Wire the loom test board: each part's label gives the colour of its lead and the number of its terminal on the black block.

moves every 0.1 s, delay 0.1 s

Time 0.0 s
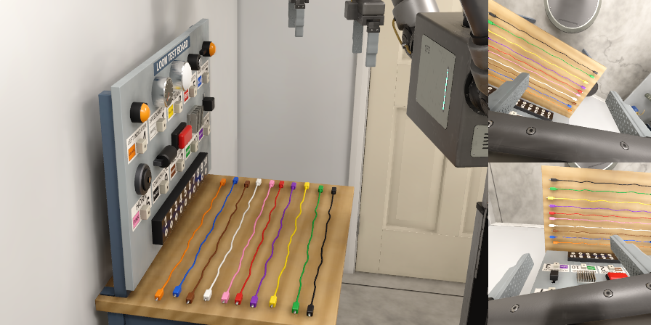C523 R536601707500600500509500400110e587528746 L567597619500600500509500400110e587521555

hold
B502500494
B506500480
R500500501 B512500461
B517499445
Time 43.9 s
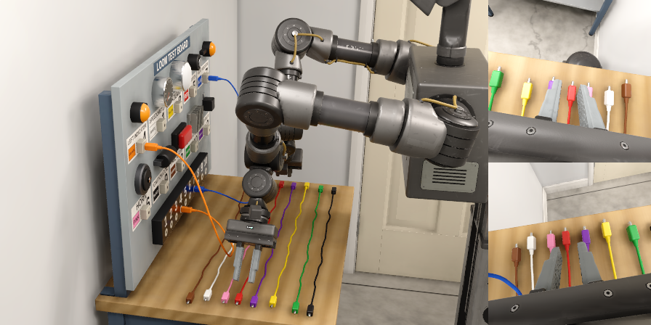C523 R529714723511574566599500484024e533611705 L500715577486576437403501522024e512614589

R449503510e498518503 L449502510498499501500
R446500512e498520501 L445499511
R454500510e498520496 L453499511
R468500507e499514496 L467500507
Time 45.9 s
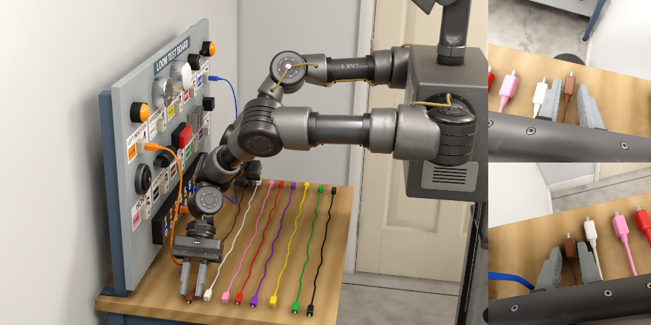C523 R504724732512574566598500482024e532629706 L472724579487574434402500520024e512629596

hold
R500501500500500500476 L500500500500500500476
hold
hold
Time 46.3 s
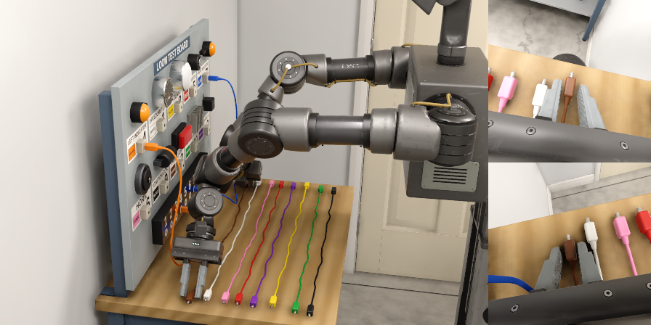C523 R504724733512574566598500482018e532629706 L472725579487574434402500520024e512630596

hold
L500500500
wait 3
R500495499 L501495501
R502489497 L503488502
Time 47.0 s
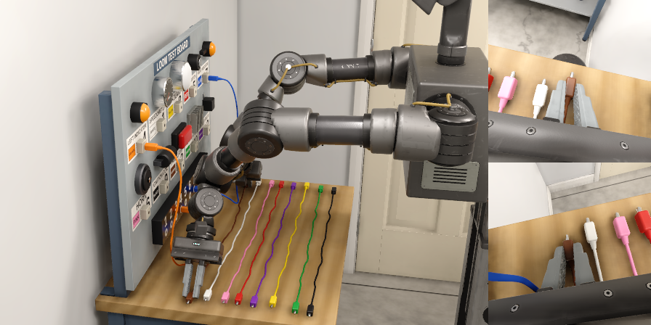C523 R504724733512574566598500482013e532629706 L472724579487574434402500520013e512629596

R510480492 L512480504
R519477487 L524478504
R529482483e501474500 L534482504500501500500
R535491481500498500500e501478498 L540491503500503500500e501478495
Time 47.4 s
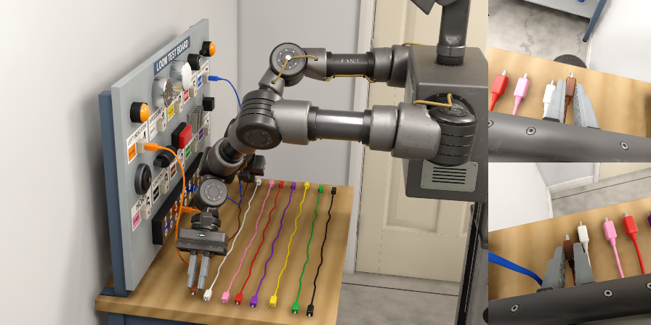C523 R510717728511574566598501482013e532620708 L480716580486574434402500520013e512620593

R538497481499490500500e502477494 L542497503501510500500e501480495
R536499483498481501500e502478493 L541498503502519500500e502481496
R530500488498472502500e502483493 L535496506503528501500e502482497
R522499490498467503500e501489494 L527492510504533502500
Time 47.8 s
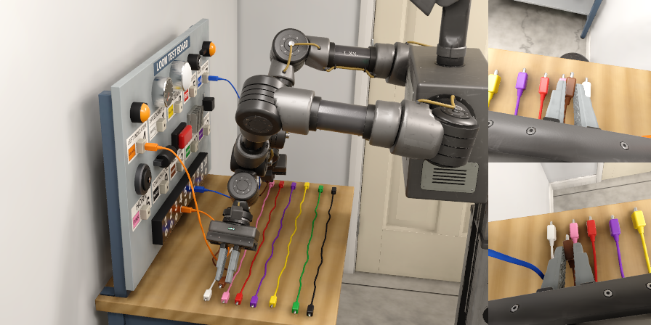C523 R524716722494575566600502506013e533612705 L496715582470575442410497543013e512612591

R510493486497464503500e502489490 L518486520504536502500
R500485477497463503500 L511482528504537502500
R493473462497464503500 L507480531503536502500
R490462449498467503500 L507481530503534502500
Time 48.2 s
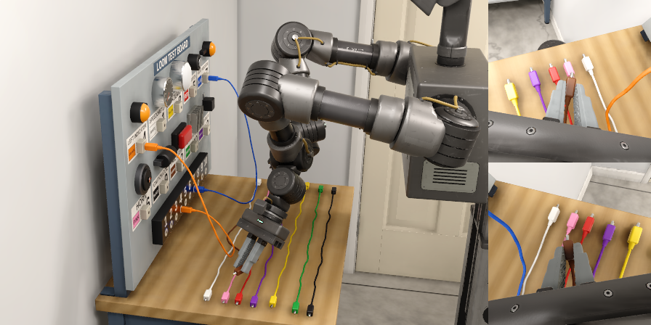C523 R526712715464577553587507548013e534605700 L501710590446577464437492577013e514605594

R487456441498469504500 L507482529503532502500e501491495
R487456439498470504500 L506483527504530502500
R487457439498470503500e518459486 L505483527504530502500
R486458439498471503500e517461497 L505485528503530502500
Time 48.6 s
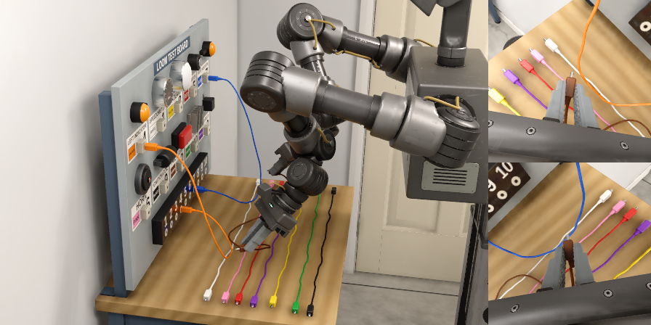C523 R521693688440575527554513583013e540589690 L504701603435576498482487597013e514601589

R482464437497472503500e513470507 L503489529503528502500
R476471436497475502500 L497492530503525502500
R462483444498482502500 L482496528503517501500
R447492456499490501500e489517524 L465499526502510501500
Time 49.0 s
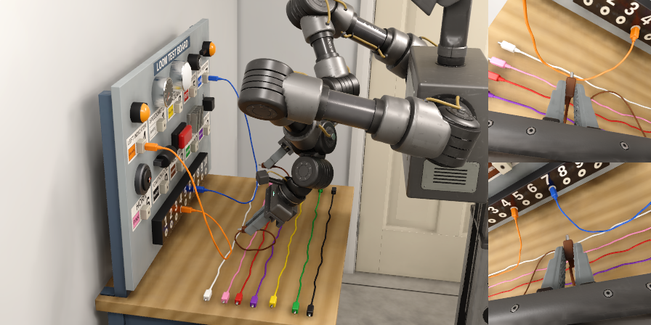C523 R515681666433574505525516595013e543581694 L504698614436574521514484598013e513606565

R438499478e487524528 L451503522
R435501498e489523531 L444507519
R437501511e492519529 L443512515
R442501514e493517523 L447514512
